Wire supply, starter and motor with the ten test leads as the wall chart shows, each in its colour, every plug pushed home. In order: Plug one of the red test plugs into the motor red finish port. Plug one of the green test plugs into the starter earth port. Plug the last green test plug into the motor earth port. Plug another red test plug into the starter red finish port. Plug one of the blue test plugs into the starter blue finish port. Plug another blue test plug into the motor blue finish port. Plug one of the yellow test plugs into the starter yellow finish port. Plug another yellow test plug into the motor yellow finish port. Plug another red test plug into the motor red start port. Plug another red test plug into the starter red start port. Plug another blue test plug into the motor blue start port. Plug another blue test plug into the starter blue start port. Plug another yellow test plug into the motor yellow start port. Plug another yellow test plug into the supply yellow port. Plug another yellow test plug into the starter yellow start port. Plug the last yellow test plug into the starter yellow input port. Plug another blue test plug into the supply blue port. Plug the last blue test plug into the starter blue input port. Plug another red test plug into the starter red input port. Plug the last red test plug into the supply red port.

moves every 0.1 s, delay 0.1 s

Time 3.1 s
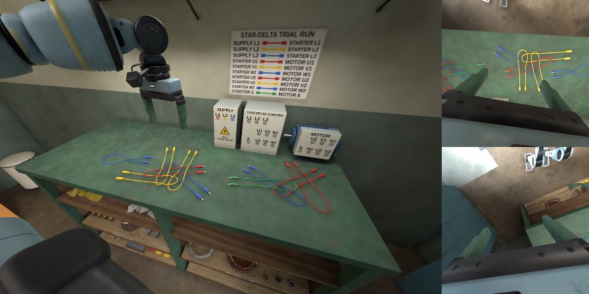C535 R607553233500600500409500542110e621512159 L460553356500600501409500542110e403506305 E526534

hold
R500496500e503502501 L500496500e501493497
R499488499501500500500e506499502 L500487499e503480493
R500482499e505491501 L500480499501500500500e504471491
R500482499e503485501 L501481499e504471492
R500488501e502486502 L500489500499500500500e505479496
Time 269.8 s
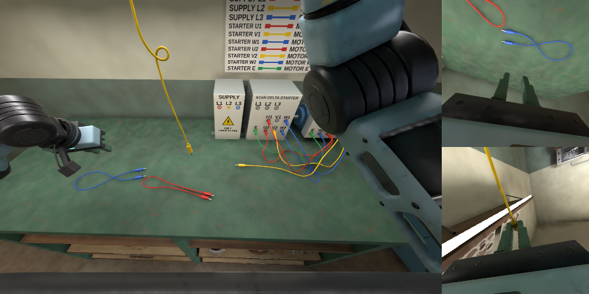C546 R456462328409509541459500409011e545524297 L406590332490587549402500479025e361553248 E500546

hold
hold
hold
R499503502
R498507504500501499500
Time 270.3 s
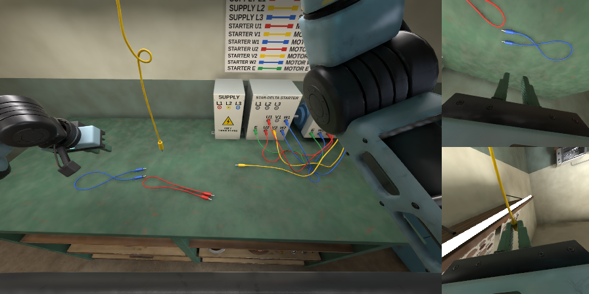C546 R456462328409509541459500409011e545524297 L406590332490587549402500479025e361553248 E500546

R497515507499501498500
R497522510499502498500
R496527514499503497500
R495530516498503497500
R495532516498503497500
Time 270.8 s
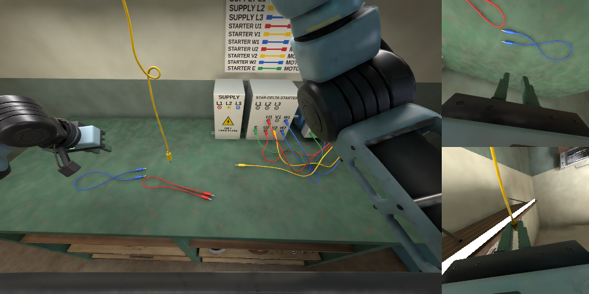C546 R454472334411513544456500410011e545531299 L406590332490587549402500479025e361553248 E500546

R495533516498503497500
R495532515498504496500
R496534516498504495500
R497535515497504495500
R499537516496505494500
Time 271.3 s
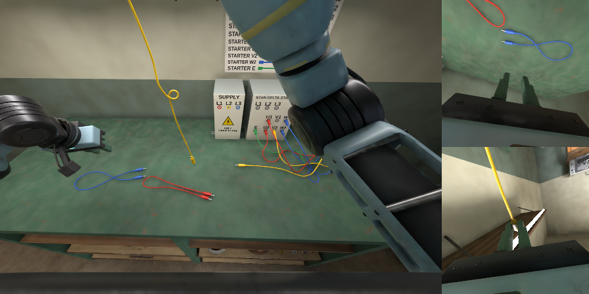C546 R452490343415521549450500413011e545540300 L406590332490587549402500479025e361553248 E500546

R500538516496505493500
R501539516495506493500
R504541515494507492500
R508542515494509492500
R514543513493511492500
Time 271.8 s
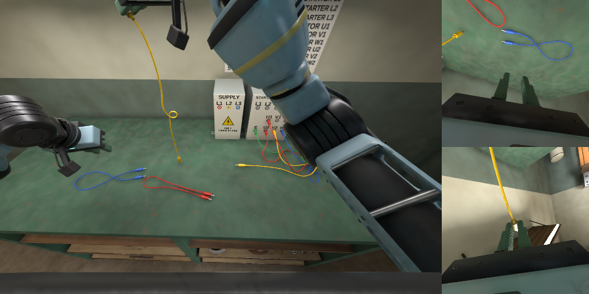C546 R453511351425536556440500420011e546547301 L406590332490587549402500479025e361553248 E500546

R519543512493513491500
R524543510492515491500
R528543510491517492500
R529542509490517492500e511510501
R531542509490517492500e511509501
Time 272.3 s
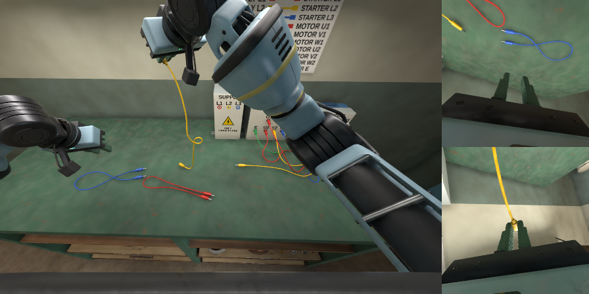C546 R464532357446552566423500437011e550554301 L406590332490587549402500479025e361553248 E500546

R534542508489518493500
R536540507489517494500
R537539506488517495500
R539538505488517495500
R541538504488517496500
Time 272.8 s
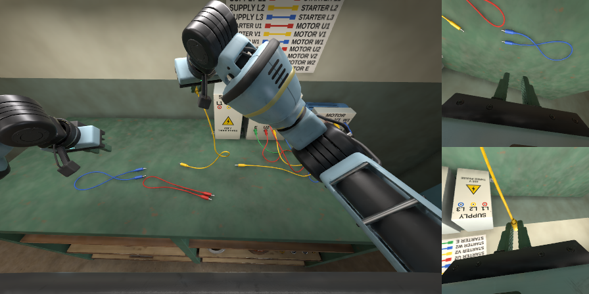C546 R484556362478572566405500468011e557562301 L406590332490587549402500479025e361553248 E500546

R541536505488517497500
R539535508488516498500
R534534511490514499500
R526533518493511499500
R517530524495507499500
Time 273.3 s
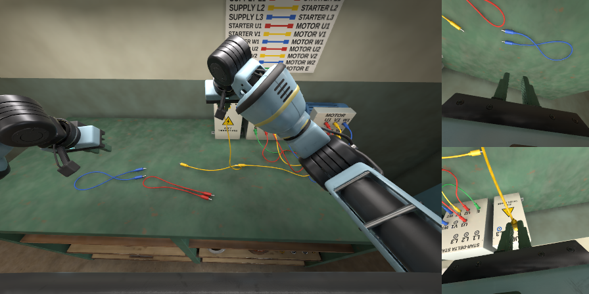C546 R503574365497584554400500494011e562567300 L406590332490587549402500479025e361553248 E500546

R509524526497503500500e497497501
R503518524e495495501
R500512518501500500500e494496501
R499507511
R499503505
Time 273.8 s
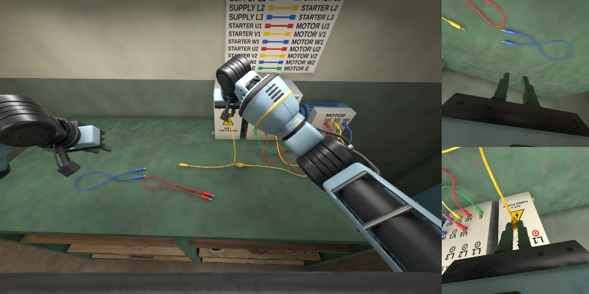C546 R508587378501587550400501501011e560567300 L406590332490587549402500479025e361553248 E500546

hold
hold
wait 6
R500500501
R499500501
R499499500
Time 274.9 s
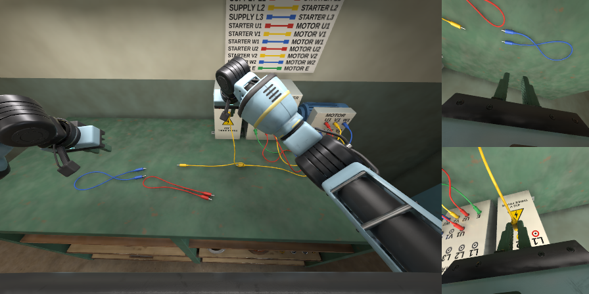C546 R508587379501587550400501501011e560567300 L406590332490587549402500479025e361553248 E500546

hold
hold
R500498505
R499496510
R498496510
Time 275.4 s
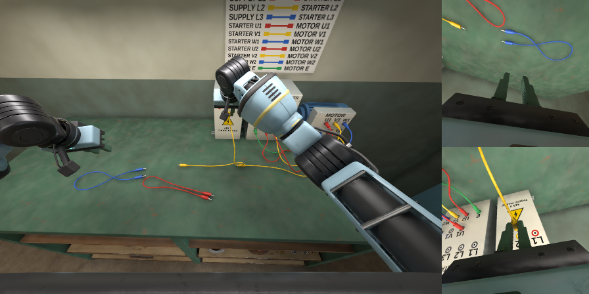C546 R508586381501587550400501501011e558564301 L406590332490587549402500479025e360553248 E500546

R499499508
R500499508
R500500508500500501500
R500500509
R500499511
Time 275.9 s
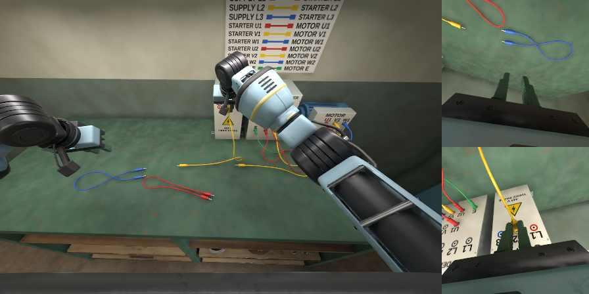C546 R507586385501587550400500501011e555562301 L406590332490587549402500479025e361553248 E500546

R499499513
R499499512
R499499510
hold
R499499503
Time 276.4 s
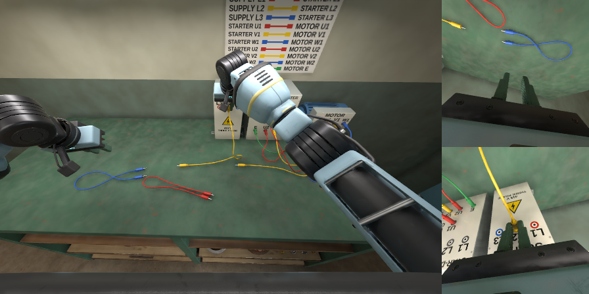C546 R508586389501588548400501501011e551557301 L406590332490587549402500479025e360553249 E500546

R499499500
R499499499
hold
hold
hold
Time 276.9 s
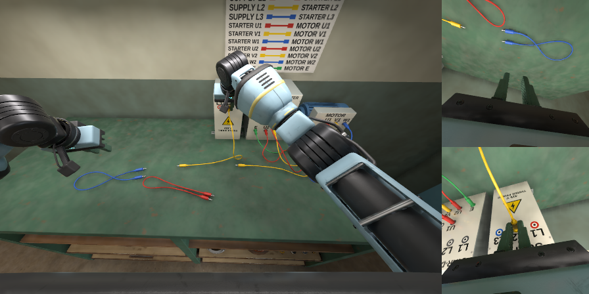C546 R508586388501587550400500501011e553559301 L406590332490587549402500479025e361553248 E500546

R498499500500500500514
R499498499500500500515
R499494494
R501490488
R501482478
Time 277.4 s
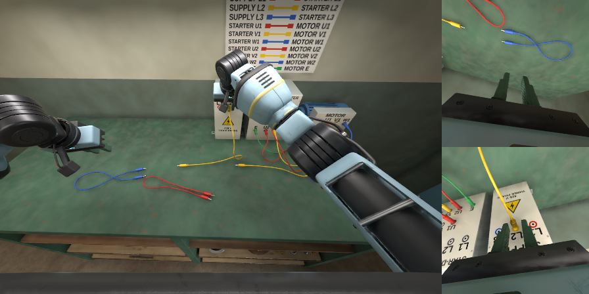C546 R507584386501587550400500501026e554560301 L406590332490587549402500479025e361553248 E500546

R501476469500498500500
R504480465500491500500
R508491464500483500500e534517497
R513507469500476500500e540522494
R515519477500471500500
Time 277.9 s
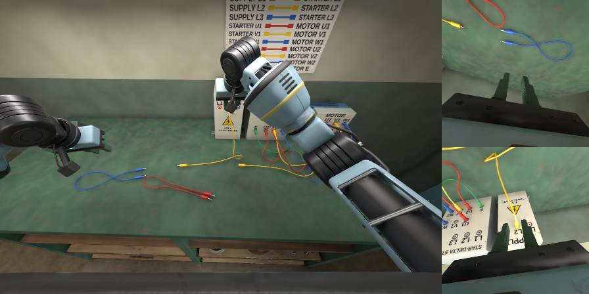C546 R509575371494586550401500488026e566566301 L406590332490587549402501479025e361553248 E500546

R516527481499468500500
R516528483499467500500
R516528483500467500500
R516528483500468500500
R516528483500468500500
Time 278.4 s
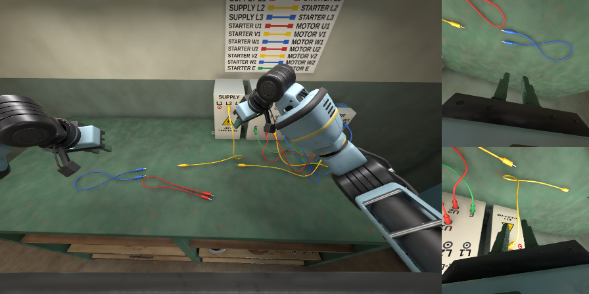C546 R517588360468587539424501436026e586579293 L406590332490587549402500479025e361553248 E500546

R516527483500468501500
R516528483500468501500
R516529484500469500500
R513530486500474500500
R510529489500480500500
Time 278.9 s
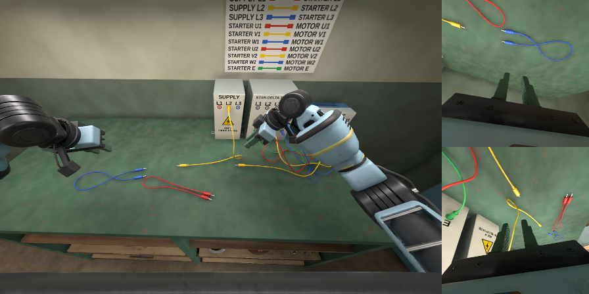C546 R526604351452586514473501404026e597585286 L406590332490587549402500479025e360553248 E500546

R506523494500488500500
R503515498
R501507499
hold
R500500500
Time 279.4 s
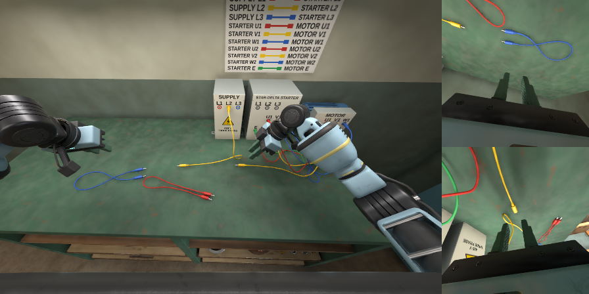C546 R529614348450586504492500400026e599588283 L406590332490587549402500479025e361553248 E500546

hold
hold
R497506501500499500500
R494512501500498500500
R491517501500497500500
R490520502500497500500
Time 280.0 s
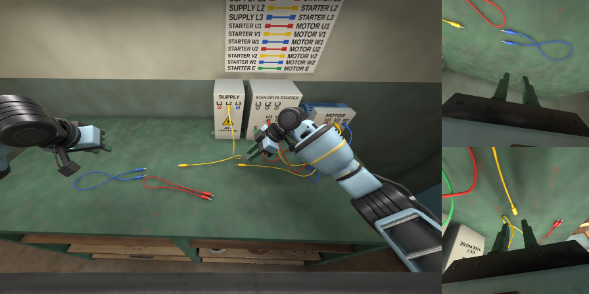C546 R527619348450587503495500400026e596590283 L406590332490587549402500479025e361553248 E500546

R489522502500497500500
R489522501500497500500
R492521501
R495520501500499500500
R498516500
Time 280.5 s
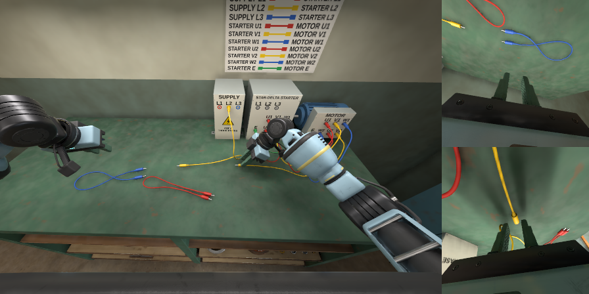C546 R522629349450587501499500400026e592593283 L406590332490587549402500479025e361553248 E500546

R500510500500500500493
R500505500
hold
hold
R500502499500500500481
hold
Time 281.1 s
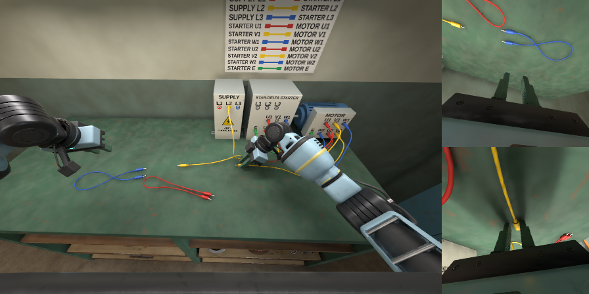C546 R522633349450586501499501400019e591594283 L406590332490587549402500479025e361553248 E500546

R500502499
hold
R500501498
R500496494
R500488489
R500476482
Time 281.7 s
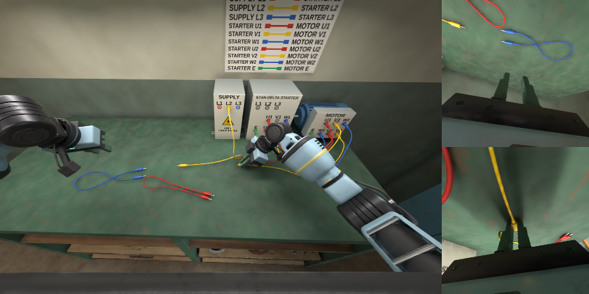C546 R522632348450586501499501400010e591594282 L406590332490587549402500479025e361553248 E500546

R499467475e518494496
R501462472499502499500
R505461476499506499500
R514465489499515500500
R523471503500524500500
